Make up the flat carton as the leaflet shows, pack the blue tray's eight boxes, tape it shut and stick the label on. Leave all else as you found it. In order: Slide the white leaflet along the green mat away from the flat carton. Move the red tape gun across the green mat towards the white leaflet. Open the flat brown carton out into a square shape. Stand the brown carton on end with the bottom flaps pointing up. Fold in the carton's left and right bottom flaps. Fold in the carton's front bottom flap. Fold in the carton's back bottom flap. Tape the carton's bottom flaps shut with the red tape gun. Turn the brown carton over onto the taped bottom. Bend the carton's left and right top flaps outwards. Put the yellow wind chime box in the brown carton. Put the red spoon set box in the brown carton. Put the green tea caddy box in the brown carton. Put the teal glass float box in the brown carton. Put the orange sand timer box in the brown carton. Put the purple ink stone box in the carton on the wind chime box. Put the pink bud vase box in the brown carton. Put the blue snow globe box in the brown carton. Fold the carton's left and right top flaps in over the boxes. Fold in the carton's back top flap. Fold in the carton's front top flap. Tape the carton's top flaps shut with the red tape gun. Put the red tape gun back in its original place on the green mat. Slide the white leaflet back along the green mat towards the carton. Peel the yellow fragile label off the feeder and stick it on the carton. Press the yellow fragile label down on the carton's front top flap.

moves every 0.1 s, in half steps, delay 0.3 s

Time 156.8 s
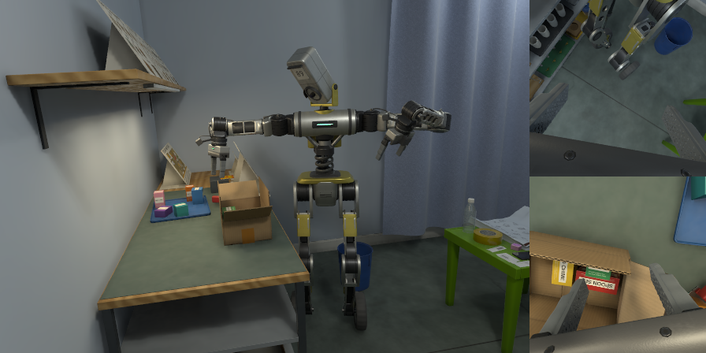C513 R438586618489599490435501576072e440541697 L622574606476587544587500549110e686544631

R418552554500430500503
R420556553500432500500e505500521
R420556553499432502500
R420556553499430502500
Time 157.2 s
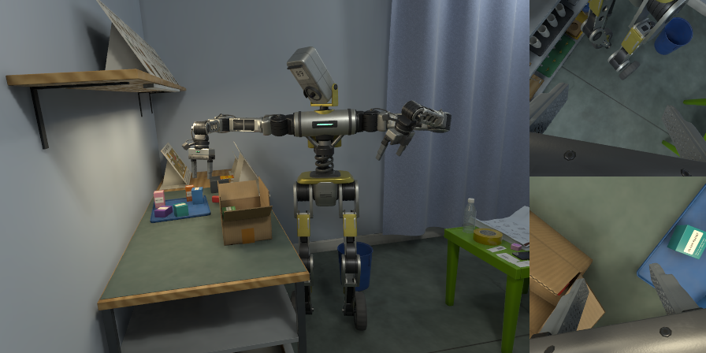C513 R419593630495599487407500536073e442537707 L622574606475587544587500549110e686544631

R418556554500430503500
R420556553502430501500
R425552552502434501500
R454532533500458503500
